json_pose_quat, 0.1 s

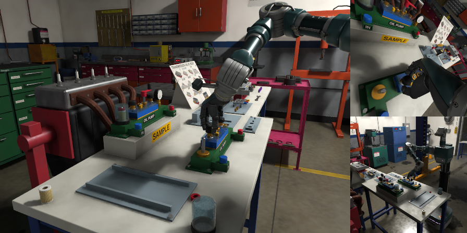R 504 -136 107, -1 0 -100, 68 -73 -1, 35, tips 15 22 124, 24 72 125, 6 72 126, -10 40 66, -21 39 59. Base. Camera 268 651 392, 41 -87 -28, -91 -42 -1
{"arm": {"position": [0.504, -0.136, 0.107], "rotation": [0.002, -0.930, -0.368, 0.004], "gripper": 0.035, "thumb": [0.015, 0.022, 0.124], "index": [0.024, 0.072, 0.125], "middle": [0.006, 0.072, 0.126], "ring": [-0.010, 0.040, 0.066], "little": [-0.021, 0.039, 0.059]}, "base": [0.000, 0.000, 0.000]}

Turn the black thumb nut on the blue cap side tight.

{"arm": {"rotation": [0.004, -0.817, -0.577, 0.005], "little": [-0.021, 0.039, 0.060]}}
